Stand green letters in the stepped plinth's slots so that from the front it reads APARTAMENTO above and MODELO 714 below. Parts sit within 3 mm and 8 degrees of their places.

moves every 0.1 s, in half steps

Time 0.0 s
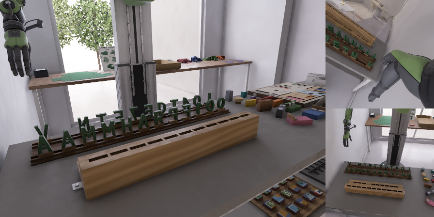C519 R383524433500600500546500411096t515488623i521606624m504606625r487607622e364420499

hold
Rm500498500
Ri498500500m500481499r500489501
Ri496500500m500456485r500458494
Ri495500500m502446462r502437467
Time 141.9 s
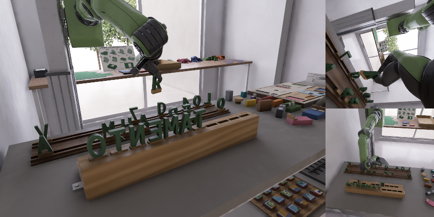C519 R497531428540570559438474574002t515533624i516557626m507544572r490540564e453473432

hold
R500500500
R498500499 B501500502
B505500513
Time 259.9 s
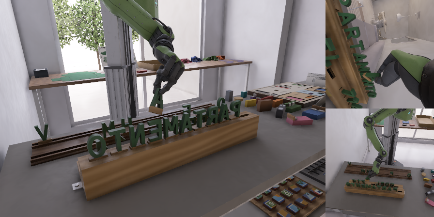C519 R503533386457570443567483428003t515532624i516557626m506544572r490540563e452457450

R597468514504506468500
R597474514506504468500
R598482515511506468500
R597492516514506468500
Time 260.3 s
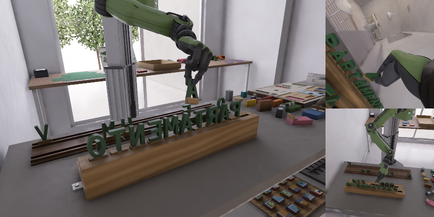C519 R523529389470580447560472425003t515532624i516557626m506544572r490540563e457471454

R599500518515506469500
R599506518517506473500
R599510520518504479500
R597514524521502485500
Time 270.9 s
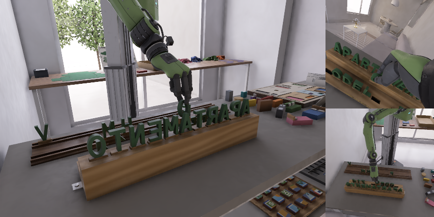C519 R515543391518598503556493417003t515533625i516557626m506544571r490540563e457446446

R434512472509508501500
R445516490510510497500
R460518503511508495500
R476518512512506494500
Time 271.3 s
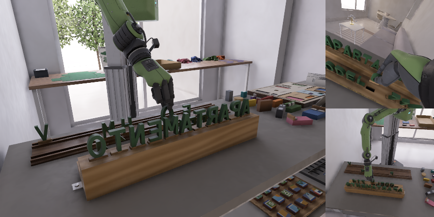C519 R504547390521597510550498414003t515533625i516557626m506544571r490540563e453449448

R489512512508504496500
R495506506504502498500
hold
hold
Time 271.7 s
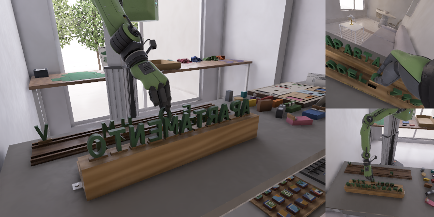C519 R503548391522597513549500413003t515533625i516557626m506544571r490540563e451451449

hold
R502504501e500506500
R502518501e500518500
R500532500e500534500
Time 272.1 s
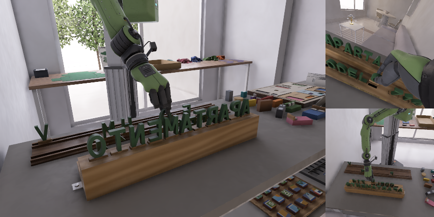C519 R503550391522597513549500413003t515533625i516557626m506544571r490540563e451452449

R501540498e500540500
R501536498e500536500
R500520500e500522500
Re500508500
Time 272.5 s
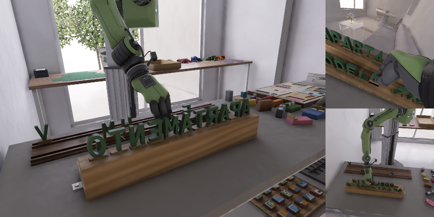C519 R503557391522597513549500413003t515533625i516557626m506544571r490540563e451460449

hold
hold
hold
hold
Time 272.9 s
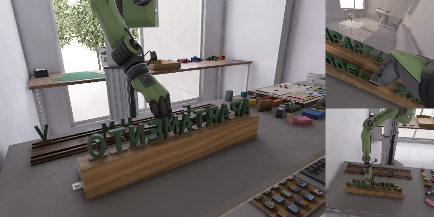C519 R503557391522597513549500413003t515533625i516557626m506544571r490540563e451460449

hold
R500500500
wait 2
R501496498502502504500
R501492498504504508500
R502494501502502507500
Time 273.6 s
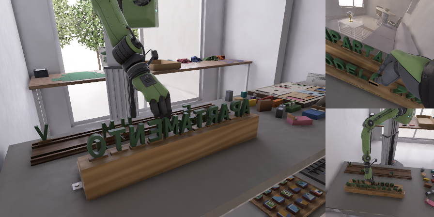C519 R503556391520597514548503412003t515533625i516557626m506544571r490540563e454457448

hold
hold
hold
hold
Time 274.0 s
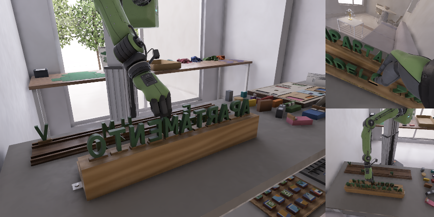C519 R503556391519597514548503412003t515533625i516557626m506544571r490540563e455456447

hold
hold
R500502500
R500512500e501512498
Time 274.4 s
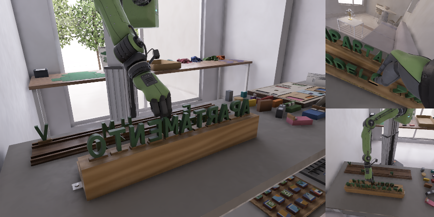C519 R503556391519597514548503412003t515533625i516557626m506544571r490540563e455456447

R500520500e501520498
R500518500e501518498
hold
hold
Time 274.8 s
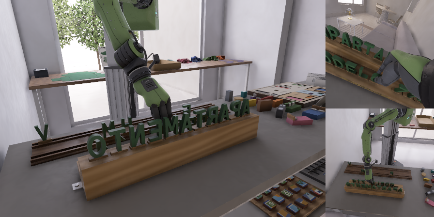C519 R503560391519597514548503412003t515533625i516557626m506544571r490540563e455460447

hold
hold
hold
R500502500
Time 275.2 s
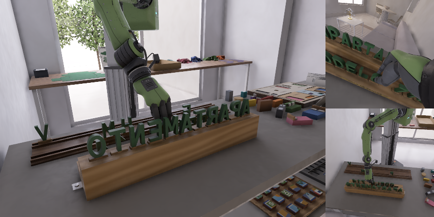C519 R503559391519597514548503412003t515533625i516557626m506544571r490540563e455460447

R500508500e501506498
R502512501e501512498
R502510501e501508498
hold
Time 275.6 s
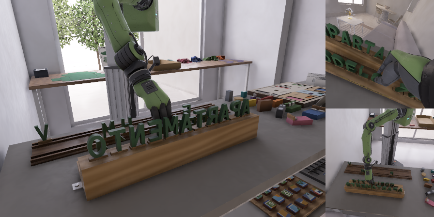C519 R503561391519597514548503412002t515533625i516556625m506544571r490540563e455462447

R499500502
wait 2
Rt501503499
Rt500501500i500499500
Rt500499500i500501500
Rt500498500i500502500
Rt500497500i500503500
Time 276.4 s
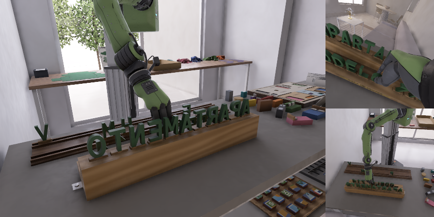C519 R503561391519597514548503412004t515531625i516558626m506544571r490540563e455462447

Rt500496500i499504500
Rt500493500i499509500m500500501r500500501
Rt500496500i499508500m500500502r500500502
Rr500500502
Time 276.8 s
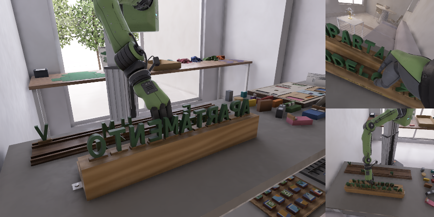C519 R503561391519597514548503412013t515526625i516564626m506544572r490540564e455462447

hold
Rm500500501r500500501
hold
Rt500501500
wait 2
R500498500
R500488500e501486498
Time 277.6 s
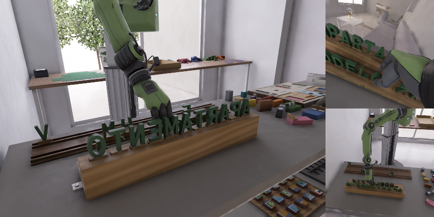C519 R503561391519597514548503412015t515526625i515567626m506544574r490540566e455462447

R500470500e501470498
R499456502e503458500
R499454504e501454498
R499460504e500460500
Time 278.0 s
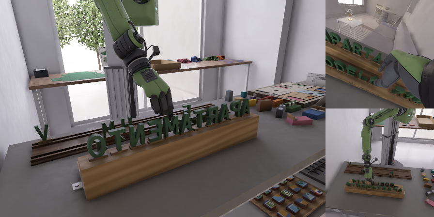C519 R503552391519597514548503412015t515526625i515567626m506544574r490540566e455454447

R499474502e500474500
hold
hold
hold
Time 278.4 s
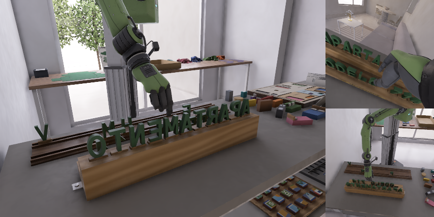C519 R503550391519597514548503412015t515526625i515567626m506544574r490540566e454450447

hold
hold
R473506503508498496500
R445512504517496490500
R429512505518494486500
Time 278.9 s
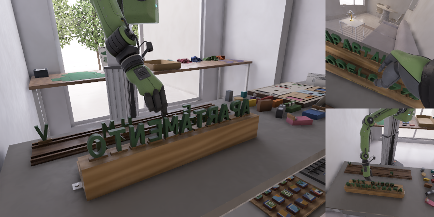C519 R498551392522596520549507413015t515526625i515567626m506544574r490540566e451453449

R427510508516494485500
R426508513513496485500
R424508516512496484500
R420506518507496483500
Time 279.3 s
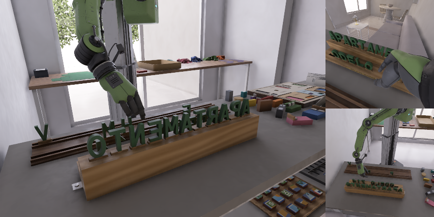C519 R482553394531590531553510416015t515526625i515567626m506544574r490540566e443463453

R415506522506498482500
R412508525505500484500
R413510531501500486500
R420512531495502489500
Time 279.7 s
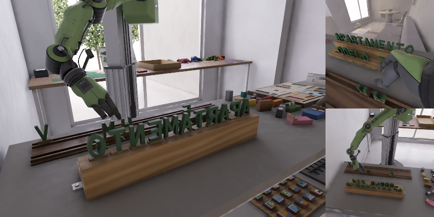C519 R463555399542584534555506417015t515526625i515567626m506544574r490540566e439474460

R432518529495504494500
R457528521493506500500
R480536510494508505500
R495534504495508506500
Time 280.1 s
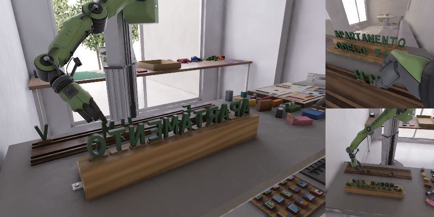C519 R453561403545585528552501414015t515526625i515567626m506544574r490540566e438481465

R500526503496506505500
R502514501
R500504500
R500500500499500502500
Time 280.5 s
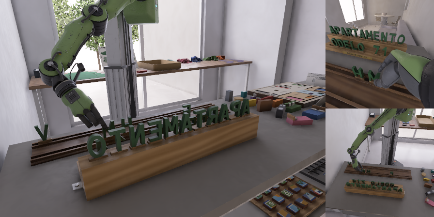C519 R453565403544586525549501413015t515526625i515567626m506544574r490540566e438483466

hold
Rt500505500i500495500
Rt500506500i500494500
Rt500506500i500494500
Rt500505500i500494500
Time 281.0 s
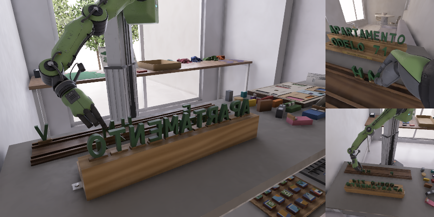C519 R453565403543587525550501413008t515531625i515563626m506544574r490540566e438483466

Rt500505500i501494500
Rt500505500i501494500
Rt500502499i500497499
Rt500502499i500497499m500500499r500500499
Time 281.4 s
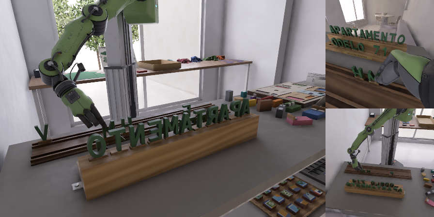C519 R453565403543587525550501413002t515534625i516558626m506544574r490540566e438483466

R500498500m500500498r500500498
R498484499502500497500
R495466496506500492500
R504452488505500489500
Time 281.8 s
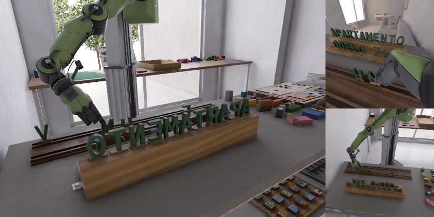C519 R452561403546585527550501413002t515534625i516558626m506544572r490540564e439482465

R520444483508498489500
R544438477510494490500
R563434474513492489500
R580438479516490492500
